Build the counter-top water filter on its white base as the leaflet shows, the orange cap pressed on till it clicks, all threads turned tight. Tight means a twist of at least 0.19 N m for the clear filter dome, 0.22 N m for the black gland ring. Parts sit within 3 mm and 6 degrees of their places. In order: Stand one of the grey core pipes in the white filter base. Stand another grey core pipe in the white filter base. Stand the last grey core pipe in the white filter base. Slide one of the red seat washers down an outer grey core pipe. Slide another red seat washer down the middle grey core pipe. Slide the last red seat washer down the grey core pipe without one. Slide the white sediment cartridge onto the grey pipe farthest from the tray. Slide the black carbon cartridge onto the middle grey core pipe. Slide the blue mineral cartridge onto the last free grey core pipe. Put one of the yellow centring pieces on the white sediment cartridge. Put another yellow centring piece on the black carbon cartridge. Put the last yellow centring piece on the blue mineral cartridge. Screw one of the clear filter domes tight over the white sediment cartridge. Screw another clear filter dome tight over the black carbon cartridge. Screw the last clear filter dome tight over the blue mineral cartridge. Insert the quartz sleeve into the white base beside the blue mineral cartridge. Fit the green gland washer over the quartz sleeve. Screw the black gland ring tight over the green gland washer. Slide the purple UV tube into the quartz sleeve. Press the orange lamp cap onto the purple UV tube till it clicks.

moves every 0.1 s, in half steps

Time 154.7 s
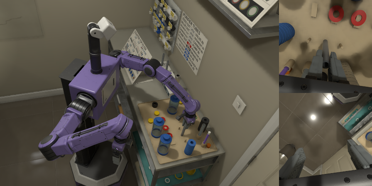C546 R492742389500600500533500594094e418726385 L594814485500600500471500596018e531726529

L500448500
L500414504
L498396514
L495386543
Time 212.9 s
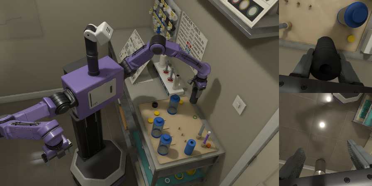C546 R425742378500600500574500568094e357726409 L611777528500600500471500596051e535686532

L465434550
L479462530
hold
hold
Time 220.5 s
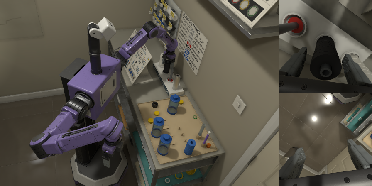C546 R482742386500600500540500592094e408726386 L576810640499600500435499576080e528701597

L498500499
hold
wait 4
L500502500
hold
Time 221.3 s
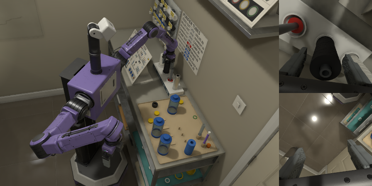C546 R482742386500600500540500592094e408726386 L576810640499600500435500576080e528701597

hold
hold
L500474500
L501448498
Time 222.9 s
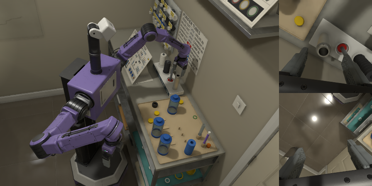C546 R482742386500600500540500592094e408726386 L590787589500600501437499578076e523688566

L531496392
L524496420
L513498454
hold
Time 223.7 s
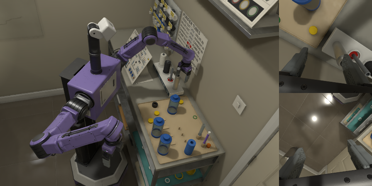C546 R482742386500600500540500592094e408726386 L594787576499600500438500578076e524689559

B500500491
B500500475
R498500499 L499500497 B500500457
R495500496 B500500443
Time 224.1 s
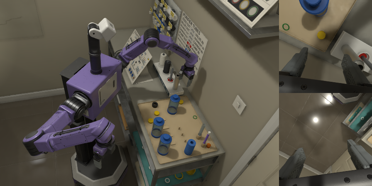C546 R471742383500600500548500588094e399726389 L599787562499600500445500583076e527689553

L498498493 B500500435
L499498496500502498500 B500500432
B500500435
B500500443
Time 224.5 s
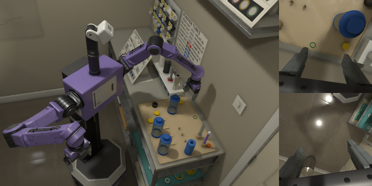C546 R446742378500600500562500578094e375726398 L604787532500600500460500592076e532689535

B500500457
B500500473
L502500504
R506500502 L502502506
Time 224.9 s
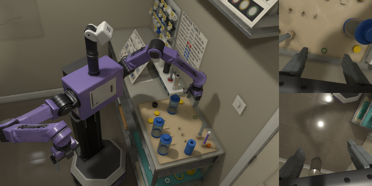C546 R434742378500600500569500572094e364726404 L605786518500600500469500595076e533689526

hold
hold
hold
hold
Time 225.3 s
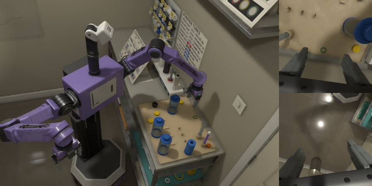C546 R435742378500600500569500573094e365726404 L605787519500600500469500595076e533689527

hold
hold
hold
L499506478
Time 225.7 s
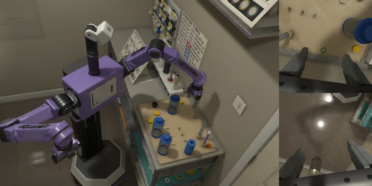C546 R435742378500600500569500573094e365726404 L605787519500600500469500595076e533689527

L497512452500500500497
L494518418
L493524396500502500500
L492528374
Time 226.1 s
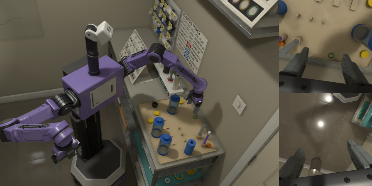C546 R435742378500600500569500573094e365726404 L604790503500600500469500595073e533692521

L490532362500502500497
L490534354
L490536354498502500500
L490536354
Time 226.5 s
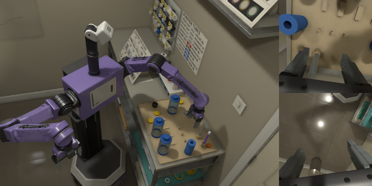C546 R435742378500600500569500573094e365726404 L602797477500600501470499595070e534702509

L490536358498502500500
L492534374
L493534398
L496536430
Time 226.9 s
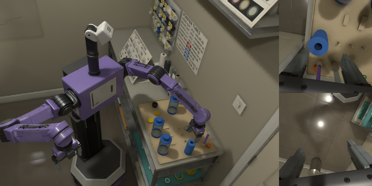C546 R435742378500600500569500573094e365726404 L600803456499600501471499596070e536716500

L499534460
L502524484
hold
hold
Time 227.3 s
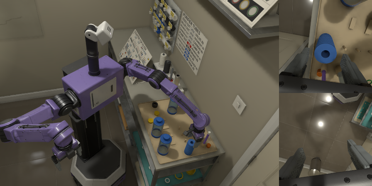C546 R435742378500600500569500573094e365726404 L600807452500600500471500596070e537722498

hold
L500500500500502500500
L500500500
hold
L500502500
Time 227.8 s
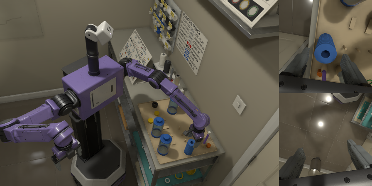C546 R435742378500600500569500573094e365726404 L600807452500600500472500596070e537722498

L500514500
L500530500
L500548502
L500556502
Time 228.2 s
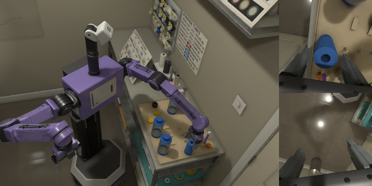C546 R435742378500600500569500573094e365726404 L600813452499600500472500596070e538724498

L500554502
L500540500
L500522500
L500510500
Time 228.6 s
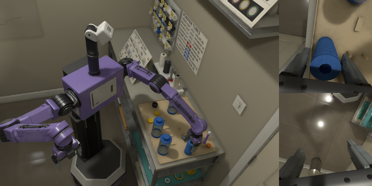C546 R435742378500600500569500573094e365726404 L600820452499600500472500596070e539729497

hold
L500500500500500500460
L500500500500500500460
L500500500500500500460
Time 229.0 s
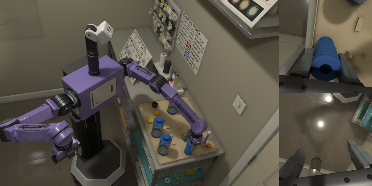C546 R435742378500600500569500573094e365726404 L600820452500600500472500596051e539730497

L500500500500500500490
L500500500500500500490
L500500500500500500490
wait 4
L500480508
L503460522
L507436546500502498500
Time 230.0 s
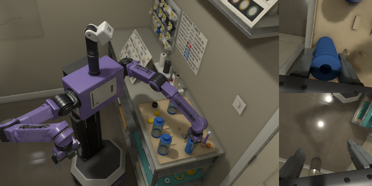C546 R435742378500600500569500573094e365726404 L601816454500600500472500596052e539726498

L510426572500504500500e485418524
L513414594500508500500
L513410608500508502500
L515406614502508502500
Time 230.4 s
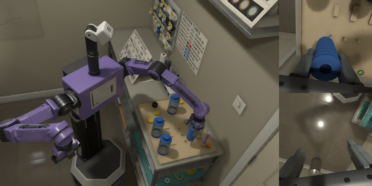C546 R435742378500600500569500573094e365726404 L603801471500600499476501597052e536710504

L515406616502508502500
L515406616502508500500
L515408614500508500500
L515412608500506500500
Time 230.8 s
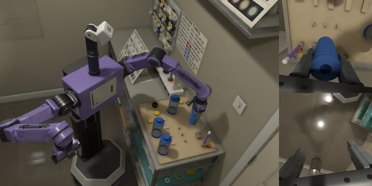C546 R435742378500600500569500573094e365726404 L606784491500600499481501598052e534696515

L513420596500506502500
L510436578502506502500
L508452560
L505472536502502500500
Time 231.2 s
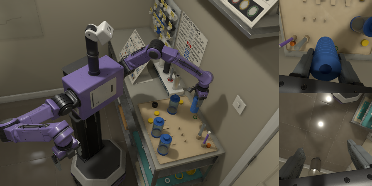C546 R435742378500600500569500573094e365726404 L608773505499600500484500599052e532689525

hold
hold
hold
L500498500 B500500501
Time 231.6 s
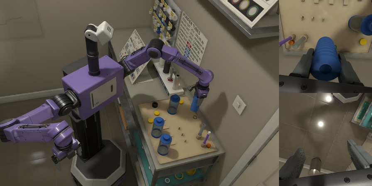C546 R435742378500600500569500573094e365726404 L608772506500600500484500599052e532689526

B500500509
B500500525
R502500502 B500500543
L504500506 B500500557
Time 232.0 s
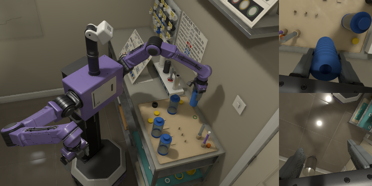C546 R444742378500600500564500577094e373726399 L608772517500600501478499597052e531689532

R506498504 B500500565
L502500506 B500500568
B500500566
B500500558
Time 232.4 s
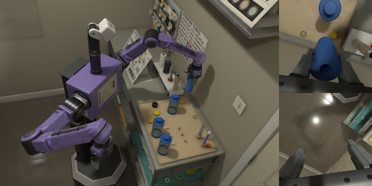C546 R474742383500600500546500589094e397726389 L604772555499600500457500590052e526689550

B500500545
B500500529
L499498496
R495500496 L500498494
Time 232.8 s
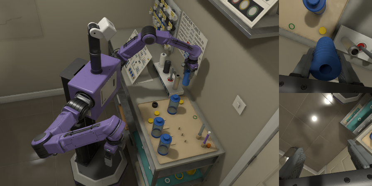C546 R484742387500600500539500592094e409726386 L601772567500600500451500587052e523688559

hold
hold
hold
R501500503
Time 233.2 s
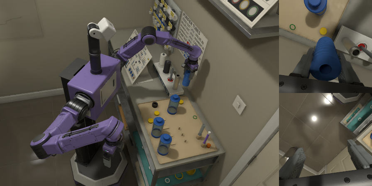C546 R483742386500600500540500592094e409726386 L601772566500600500451500587052e523689558

hold
hold
hold
L493496521500502500500
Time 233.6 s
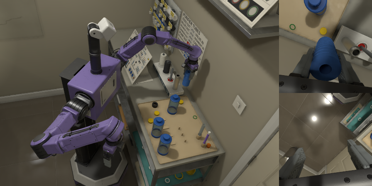C546 R483742386500600500540500592094e409726386 L601772566500600500451500587052e523689558

L489496547500504500500
L483494581500506500500
L477494606500506500500
L473494626500508500500
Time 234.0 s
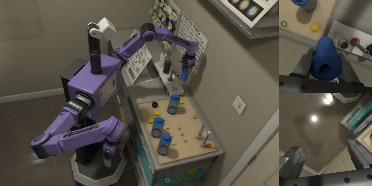C546 R483742386500600500540500592094e409726386 L598771581500600500454500589052e521687564

L469494637500510500500
L467496641502510501500
L468498639502510501500
L471504623502510501500
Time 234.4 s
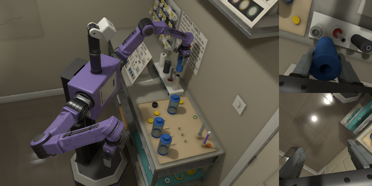C546 R483742386500600500540500592094e409726386 L593771606500600500460500592052e519686577

L476512602500508500500
L486522567
L492528535
L497520514502502501500
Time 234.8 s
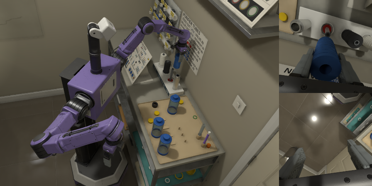C546 R483742386500600500540500592094e409726386 L590775618500600500463500593052e519688586

L499508502
hold
hold
hold
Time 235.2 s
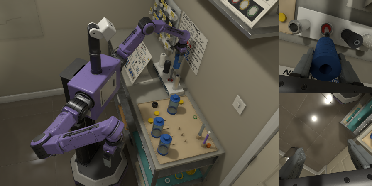C546 R483742386500600500540500592094e409726386 L590776618499600501464499593052e520688586

L485504495
L472508490
L463510485
L465508486
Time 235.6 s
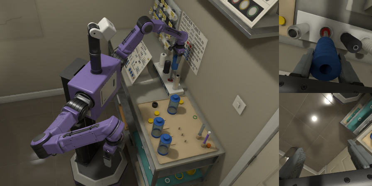C546 R483742386500600500540500592094e409726386 L585777616500600501464499593052e517686585

L475508492
L489506496
L498506499
L500506500
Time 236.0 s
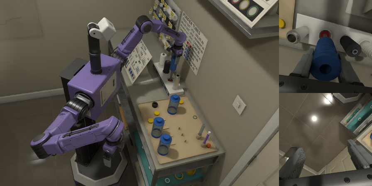C546 R483742386500600500540500592094e409726386 L583779616499600500464499593052e516685584

L500506500
L498504499
L498502499
hold
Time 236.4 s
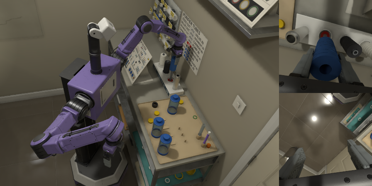C546 R483742386500600500540500592094e409726386 L583780616499600500464499593052e516685584

hold
L500510500
L500524500
L500540500
L500552500
